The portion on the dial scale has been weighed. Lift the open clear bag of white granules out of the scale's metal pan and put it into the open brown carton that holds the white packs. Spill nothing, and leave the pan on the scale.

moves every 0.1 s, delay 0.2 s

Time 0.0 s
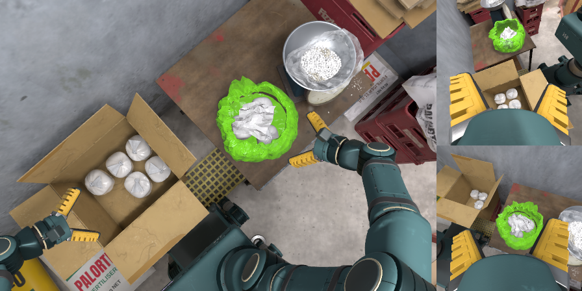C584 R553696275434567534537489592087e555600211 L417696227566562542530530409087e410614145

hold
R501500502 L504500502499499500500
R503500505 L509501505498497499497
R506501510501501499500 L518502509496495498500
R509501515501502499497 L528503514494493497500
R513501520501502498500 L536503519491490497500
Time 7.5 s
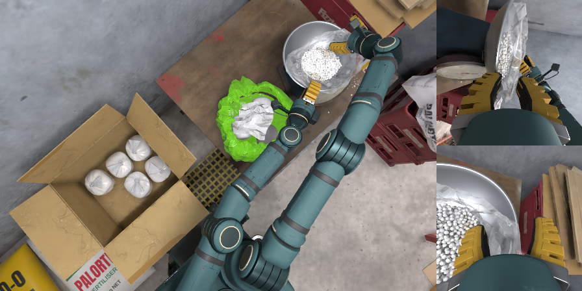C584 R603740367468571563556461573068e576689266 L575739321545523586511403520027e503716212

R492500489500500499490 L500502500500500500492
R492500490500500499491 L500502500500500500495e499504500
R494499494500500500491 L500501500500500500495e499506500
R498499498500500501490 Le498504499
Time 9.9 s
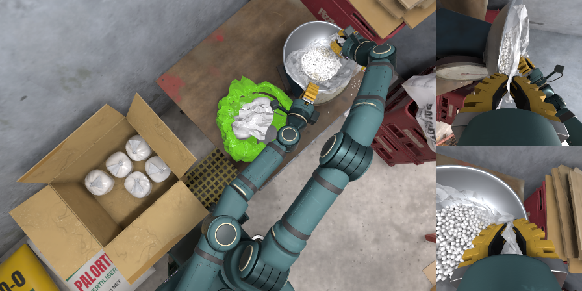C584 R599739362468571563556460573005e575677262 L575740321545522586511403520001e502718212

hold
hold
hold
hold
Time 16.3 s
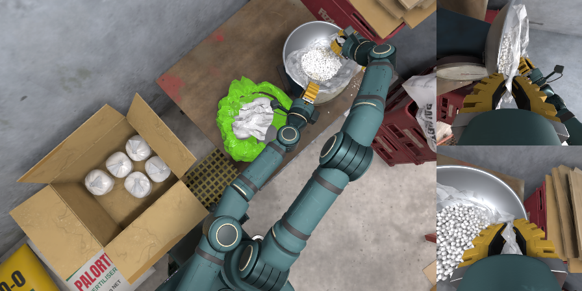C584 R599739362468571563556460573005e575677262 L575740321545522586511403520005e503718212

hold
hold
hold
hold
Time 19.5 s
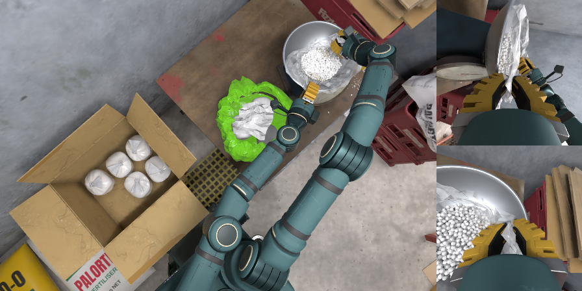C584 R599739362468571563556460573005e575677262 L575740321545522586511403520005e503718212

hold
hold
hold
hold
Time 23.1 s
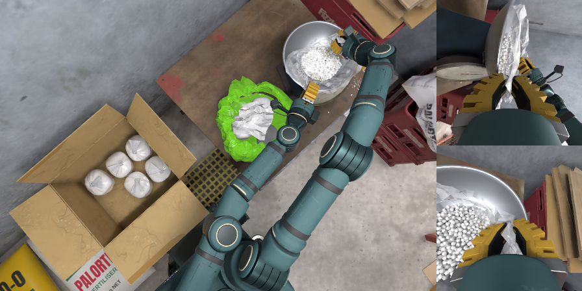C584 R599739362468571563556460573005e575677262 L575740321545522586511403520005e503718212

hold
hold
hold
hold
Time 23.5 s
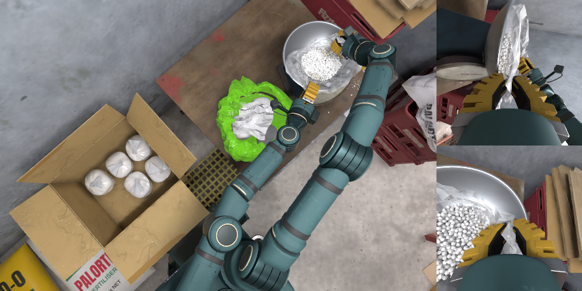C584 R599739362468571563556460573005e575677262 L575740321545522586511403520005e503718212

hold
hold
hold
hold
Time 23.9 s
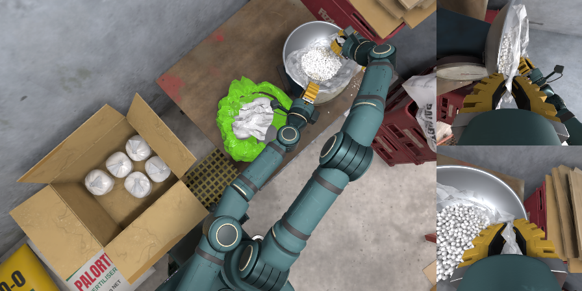C584 R599739362468571563556460573005e575677262 L575740321545522586511403520005e503718212

hold
hold
hold
hold
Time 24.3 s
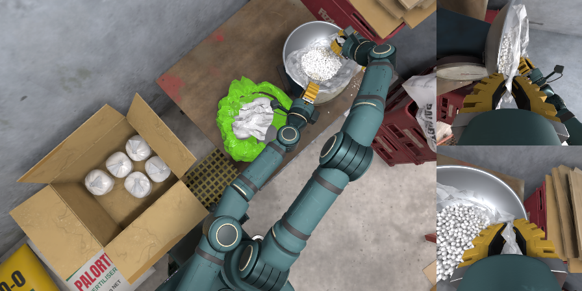C584 R599739362468571563556460573005e575677262 L575740321545522586511403520005e503718212

hold
hold
hold
hold
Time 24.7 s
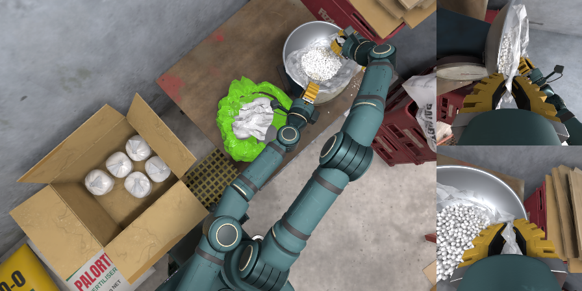C584 R599739362468571563556460573005e575677262 L575740321545522586511403520005e503718212

hold
hold
hold
hold
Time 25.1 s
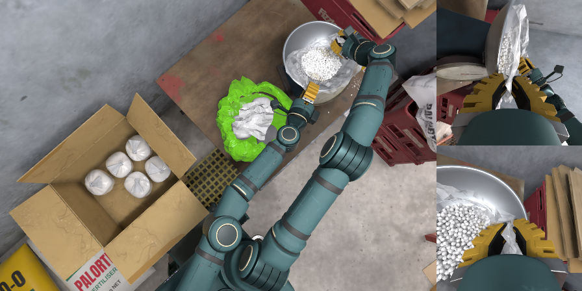C584 R599739362468571563556460573005e575677262 L575740321545522586511403520005e503718212

hold
hold
hold
hold
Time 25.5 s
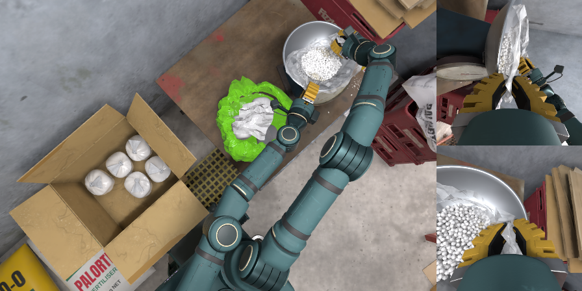C584 R599739362468571563556460573005e575677262 L575740321545522586511403520005e503718212

hold
hold
hold
hold
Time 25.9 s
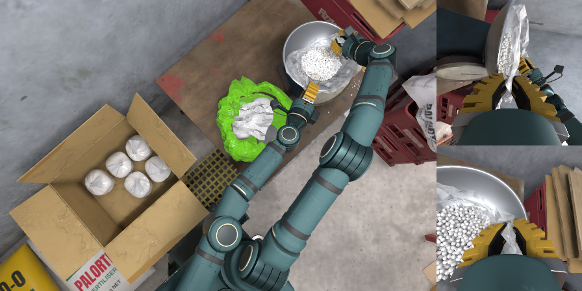C584 R599739362468571563556460573005e575677262 L575740321545522586511403520005e503718212

hold
hold
hold
hold
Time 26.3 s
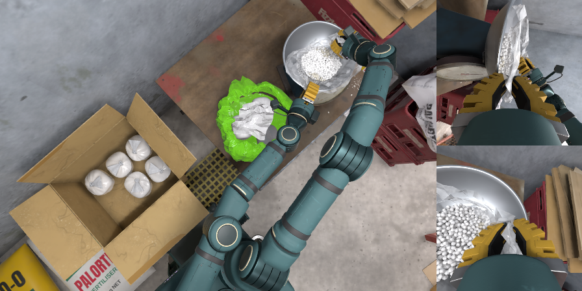C584 R599739362468571563556460573005e575677262 L575740321545522586511403520005e503718212

hold
hold
hold
hold
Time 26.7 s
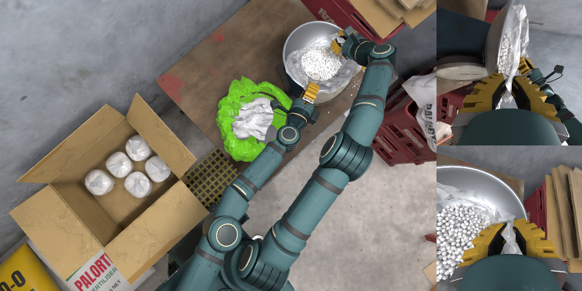C584 R599739362468571563556460573005e575677262 L575740321545522586511403520005e503718212

hold
hold
hold
hold
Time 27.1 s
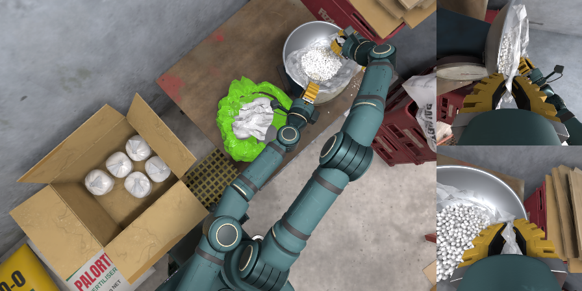C584 R599739362468571563556460573005e575677262 L575740321545522586511403520005e503718212

hold
hold
hold
hold
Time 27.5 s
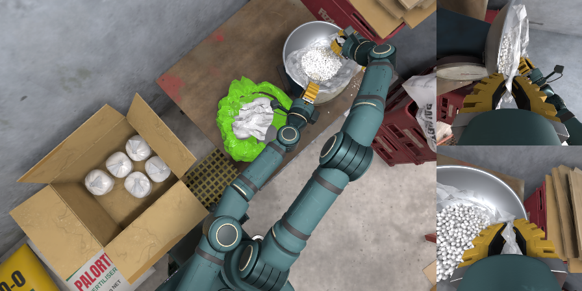C584 R599739362468571563556460573005e575677262 L575740321545522586511403520005e503718212

hold
hold
hold
hold
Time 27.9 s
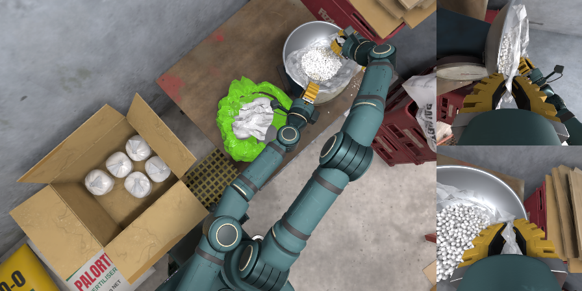C584 R599739362468571563556460573005e575677262 L575740321545522586511403520005e503718212

hold
hold
hold
hold
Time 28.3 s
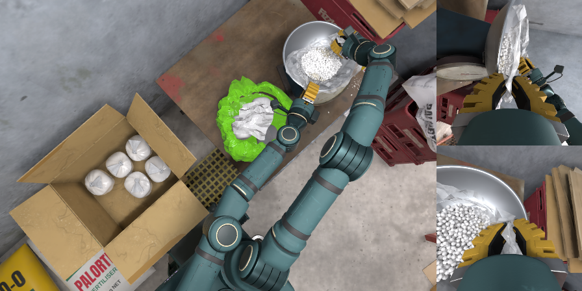C584 R599739362468571563556460573005e575677262 L575740321545522586511403520005e503718212

hold
hold
hold
hold
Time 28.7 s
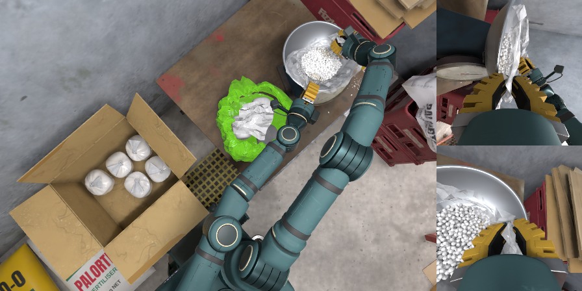C584 R599739362468571563556460573005e575677262 L575740321545522586511403520005e503718212

hold
hold
hold
hold
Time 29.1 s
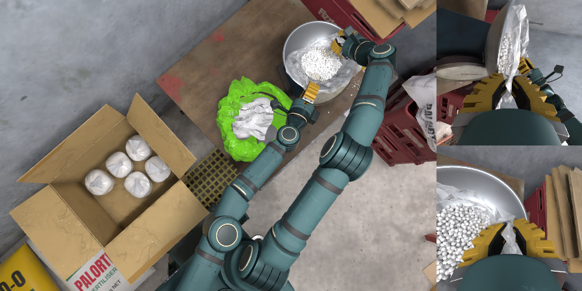C584 R599739362468571563556460573005e575677262 L575740321545522586511403520005e503718212

hold
hold
hold
hold
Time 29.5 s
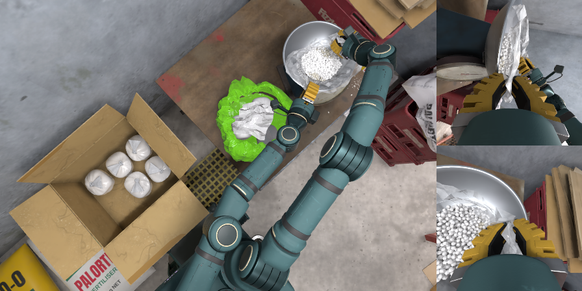C584 R599739362468571563556460573005e575677262 L575740321545522586511403520005e503718212

hold
hold
hold
hold
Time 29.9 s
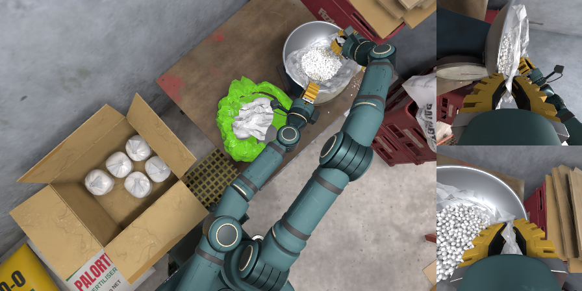C584 R599739362468571563556460573005e575677262 L575740321545522586511403520005e503718212

hold
hold
hold
hold
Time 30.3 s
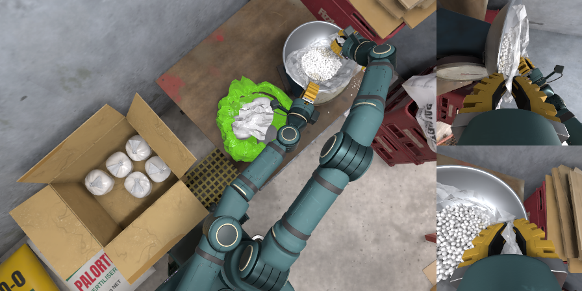C584 R599739362468571563556460573005e575677262 L575740321545522586511403520005e503718212

hold
hold
hold
hold
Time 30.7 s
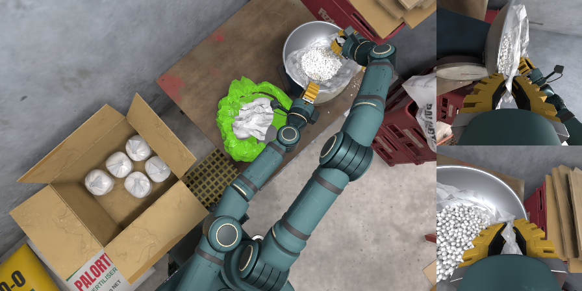C584 R599739362468571563556460573005e575677262 L575740321545522586511403520005e503718212

hold
hold
hold
hold
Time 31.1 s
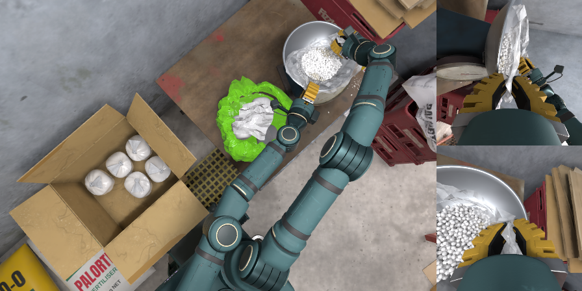C584 R599739362468571563556460573005e575677262 L575740321545522586511403520005e503718212

hold
hold
hold
hold
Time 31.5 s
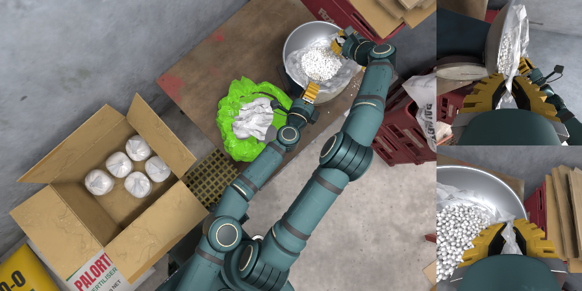C584 R599739362468571563556460573005e575677262 L575740321545522586511403520005e503718212

hold
hold
hold
hold
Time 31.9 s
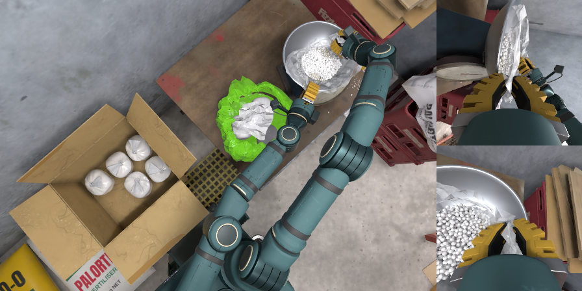C584 R599739362468571563556460573005e575677262 L575740321545522586511403520005e503718212

hold
hold
hold
hold
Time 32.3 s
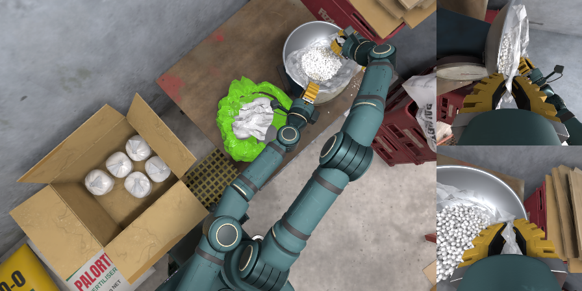C584 R599739362468571563556460573005e575677262 L575740321545522586511403520005e503718212

hold
hold
hold
hold
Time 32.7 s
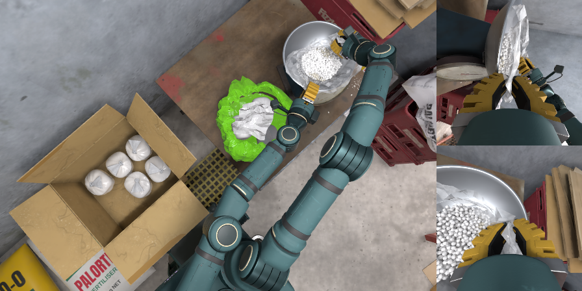C584 R599739362468571563556460573005e575677262 L575740321545522586511403520005e503718212

hold
hold
hold
hold
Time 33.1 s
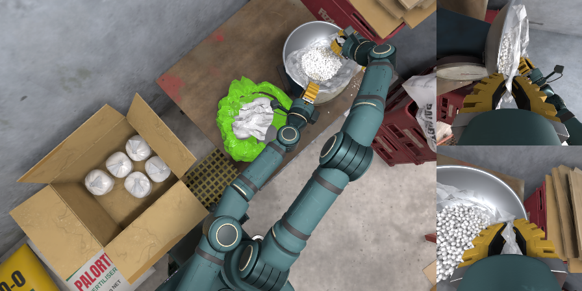C584 R599739362468571563556460573005e575677262 L575740321545522586511403520005e503718212

hold
hold
hold
hold
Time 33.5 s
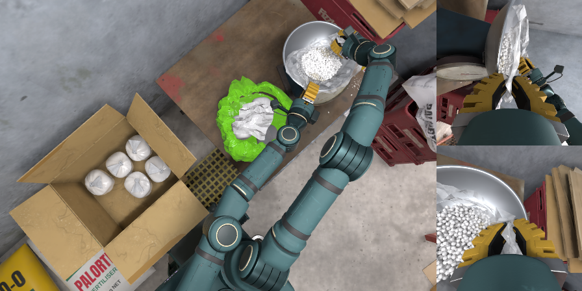C584 R599739362468571563556460573005e575677262 L575740321545522586511403520005e503718212

hold
hold
hold
hold
